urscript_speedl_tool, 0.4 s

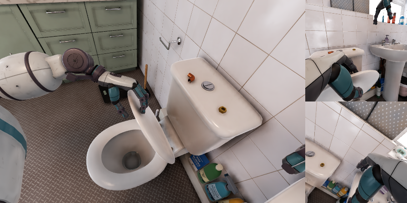R 265 172 77, 0 100 0, 93 0 38, 119, tips 21 -14 152, 30 130 154, 6 130 155. L -35 440 302, 37 79 -49, -93 30 -21, 45, tips 21 -25 154, 30 -91 155, 6 -90 155. Camera 749, 6 78 62, 100 -8 0

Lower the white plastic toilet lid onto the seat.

speedl(in_tool([0.000, 0.000, 0.000, 0.00, 0.00, 0.00]), a=5) # right
rq_move(0) # right
set_thumb([0.000, 0.000, 0.000]) # right
set_index([0.000, 0.000, 0.000]) # right
set_middle([0.000, 0.000, 0.000]) # right
speedl(in_tool([-0.026, 0.227, 0.072, 0.18, -0.08, 0.35]), a=5) # left
rq_move(164) # left
set_thumb([-0.001, -0.003, 0.000]) # left
set_index([0.000, 0.000, 0.000]) # left
set_middle([0.000, 0.000, 0.000]) # left
